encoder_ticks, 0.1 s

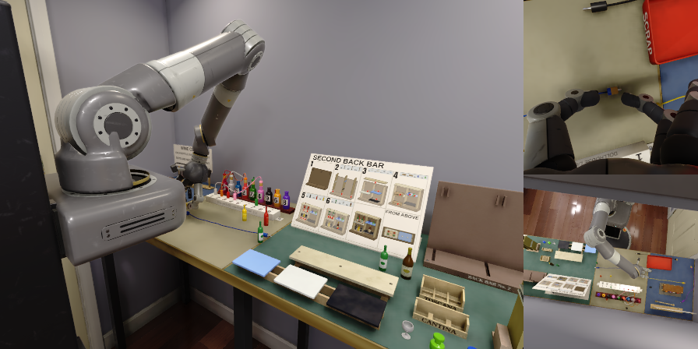R joints 1 59 48 103 -50 52 -34, 428 355 906, -26 15 -95, 16 98 11, 33, tips 0 -30 158, 30 125 156, 0 27 160, -30 125 157. Torso joints 860. Base. Camera -106 -501 1275, 73 64 -25, 66 -75 1
2058,2723,2597,3220,1480,2644,1661,33,0,-30,158,30,125,156,0,27,160,-30,125,157,860,0,0,2048

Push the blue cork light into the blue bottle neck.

2076,2723,2594,3232,1518,2608,1738,34,0,-30,158,30,125,156,0,28,159,-30,126,157,860,0,0,2048
